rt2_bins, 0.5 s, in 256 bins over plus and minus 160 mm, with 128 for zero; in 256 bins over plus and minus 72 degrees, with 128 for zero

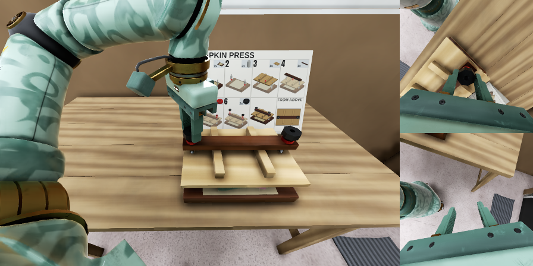R 363 -341 148, 34 25 -91, 87 -45 20, 50. L 416 196 156, 0 1 -100, 40 92 1, 37. Base. Head 34 41. Camera 234 47 356, 62 43 -66, 57 -82 0

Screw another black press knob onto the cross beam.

0 128 128 128 128 128 128 139 127 128 128 127 128 52 177 128 128 128 128 128
